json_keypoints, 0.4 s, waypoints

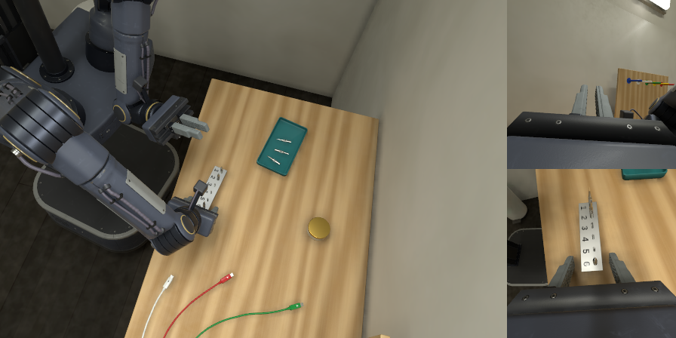R 504 -162 17, -4 63 -78, 100 6 0, 58. L 459 -89 234, 90 -14 42, -15 -99 0, 13. Camera 685 -513 988, -10 46 -88, 90 42 12
{"right": {"points": [509.0, -238.1, 109.9, 465.3, -164.9, 16.8, 543.5, -160.1, 16.9]}, "left": {"points": [351.0, -72.7, 184.1, 456.4, -105.6, 233.8, 461.3, -73.2, 234.0]}}

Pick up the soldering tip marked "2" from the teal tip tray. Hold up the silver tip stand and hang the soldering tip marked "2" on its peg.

{"right": {"points": [510.0, -259.4, 152.6, 466.1, -186.2, 59.6, 544.3, -181.4, 59.5]}, "left": {"points": [350.8, -72.7, 184.2, 456.3, -105.5, 233.9, 461.2, -73.1, 234.1]}}
